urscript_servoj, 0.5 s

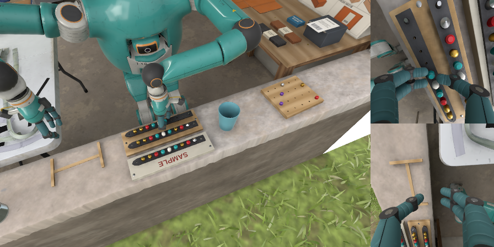R joints 90 118 -62 126 107 -78 -146, 381 -398 123, -1 1 -100, -100 0 1, 33, tips 0 -25 145, 12 24 146, -12 24 147. L joints 117 34 -82 103 -92 83 70, 427 -40 30, 0 1 -100, 91 -42 -1, 14, tips 0 16 129, 12 -15 130, -12 -15 131. Torso joints 330. Base. Camera 901 -101 679, -55 16 -82, 36 93 -5
servoj([1.5755, 2.0528, -1.0757, 2.2003, 1.8651, -1.3576, -2.5506]) # right
rq_move(189) # right
set_thumb([0.000, -0.025, 0.145]) # right
set_index([0.012, 0.024, 0.146]) # right
set_middle([-0.012, 0.024, 0.147]) # right
servoj([2.0446, 0.5996, -1.4361, 1.7984, -1.6015, 1.4476, 1.2145]) # left
rq_move(226) # left
set_thumb([0.000, 0.016, 0.129]) # left
set_index([0.012, -0.015, 0.130]) # left
set_middle([-0.012, -0.015, 0.131]) # left
set_torso([0.330])
set_base([0.000, 0.000, 0.0000])

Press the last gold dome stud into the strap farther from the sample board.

set_thumb([0.000, -0.026, 0.145]) # right
servoj([2.0767, 0.7330, -1.3815, 1.9084, -1.5339, 1.4954, 1.1896]) # left
rq_move(228) # left
